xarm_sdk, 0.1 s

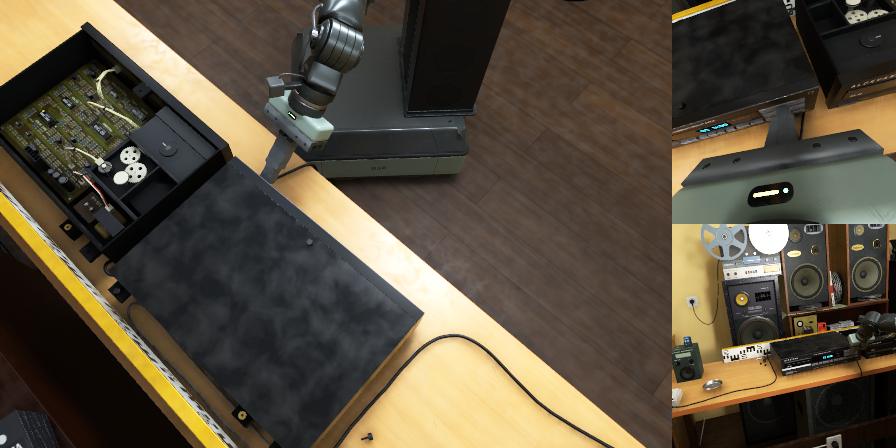R 252 653 71, 50 46 -73, 68 -73 0, 0. Camera 125 1115 910, 1 -40 -92, -100 2 -2
arm.set_servo_cartesian([252.2, 652.8, 70.7, -179.8, -42.8, 42.7])
arm.set_gripper_position(0)

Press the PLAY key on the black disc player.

arm.set_servo_cartesian([247.1, 649.7, 70.5, -179.7, -43.1, 42.6])
